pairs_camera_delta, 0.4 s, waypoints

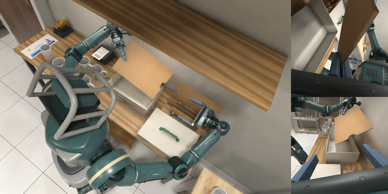R 221 62 1015, -79 -46 41, 56 -80 19, 110. L -124 -233 1121, 34 94 10, -5 12 -99, 2. Base. Camera 1149, 11 -50 -86

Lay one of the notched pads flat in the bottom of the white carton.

R: position x=+0 y=+0 z=-1 | L: position x=-65 y=-18 z=+13 rotation rx=-6.4 ry=-9.4 rz=+1.8 grip=-2 | base forward=+0 left=+0 turn_left=+0.0
